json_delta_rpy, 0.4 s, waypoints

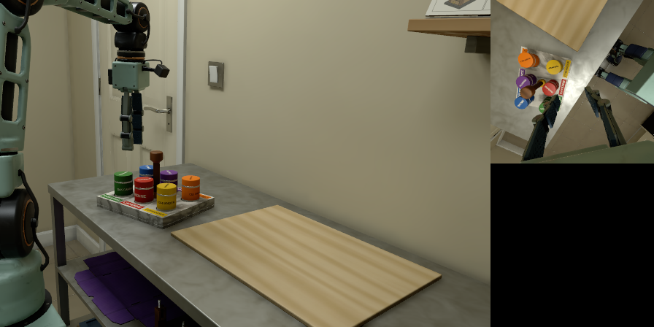R 382 258 223, 0 0 -100, -69 -73 0, 61. Base. Camera -78 -723 450, 62 74 -25, 77 -63 5

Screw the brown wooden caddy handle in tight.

{"done": true}
